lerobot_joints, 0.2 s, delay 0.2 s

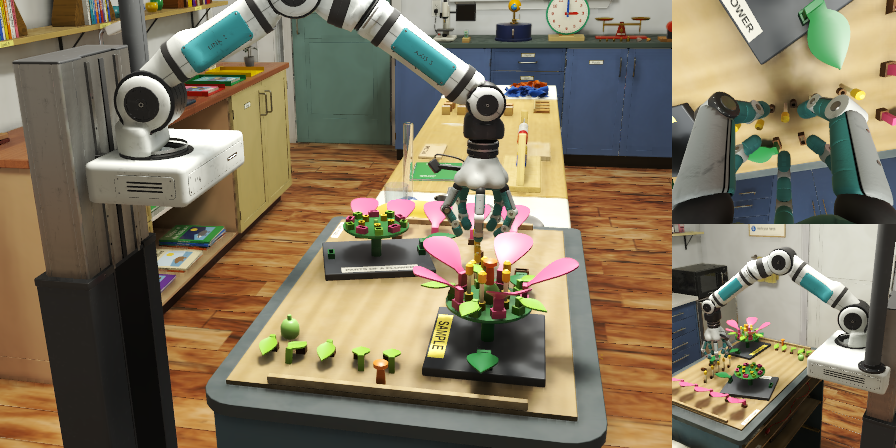R joints -9 50 77 -2 54 -11, 692 92 108, -1 -3 -100, 94 35 -2, 61, tips 0 -40 145, 37 -12 145, 22 31 145, -22 31 145, -36 -12 145. Torso joints 787. Base. Camera 778 -1384 634, -23 91 -33, 97 24 -3
{"j1.pos": -8.8, "j2.pos": 49.7, "j3.pos": 77.3, "j4.pos": -1.8, "j5.pos": 54.1, "j6.pos": -10.9, "grip.pos": 39, "thumb_x.pos": 0.0, "thumb_y.pos": -40.0, "thumb_z.pos": 145.0, "index_x.pos": 36.8, "index_y.pos": -11.8, "index_z.pos": 145.0, "middle_x.pos": 22.3, "middle_y.pos": 30.7, "middle_z.pos": 144.7, "ring_x.pos": -22.3, "ring_y.pos": 30.8, "ring_z.pos": 144.7, "little_x.pos": -36.4, "little_y.pos": -11.7, "little_z.pos": 144.9, "t1.pos": 786.6, "forward.pos": 0.0, "left.pos": 0.0, "turn_left.pos": 0.0}

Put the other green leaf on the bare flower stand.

{"j1.pos": -2.8, "j2.pos": 63.8, "j3.pos": 52.0, "j4.pos": -2.4, "j5.pos": 65.9, "j6.pos": 24.2, "grip.pos": 42, "thumb_x.pos": 0.0, "thumb_y.pos": -42.1, "thumb_z.pos": 146.6, "index_x.pos": 40.1, "index_y.pos": -13.2, "index_z.pos": 146.8, "middle_x.pos": 24.1, "middle_y.pos": 34.0, "middle_z.pos": 146.5, "ring_x.pos": -24.1, "ring_y.pos": 34.0, "ring_z.pos": 146.5, "little_x.pos": -39.5, "little_y.pos": -13.0, "little_z.pos": 146.7, "t1.pos": 786.6, "forward.pos": 0.0, "left.pos": 0.0, "turn_left.pos": 0.0}
